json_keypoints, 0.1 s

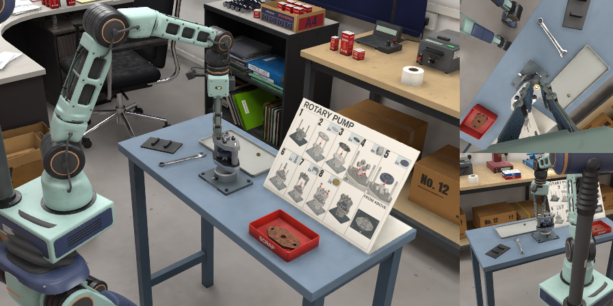R 482 -167 172, 0 1 -100, 76 65 0, 20. Base. Camera -782 -1147 981, 70 52 -49, 60 -80 2
{"arm": {"points": [481.8, -168.1, 292.2, 466.9, -180.3, 172.2, 497.1, -154.7, 172.3]}, "base": [0.0, 0.0, 0.000]}

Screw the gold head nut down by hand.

{"arm": {"points": [482.0, -168.1, 292.2, 474.6, -178.6, 172.2, 489.4, -156.4, 172.3]}, "base": [-0.1, 0.2, 0.000]}
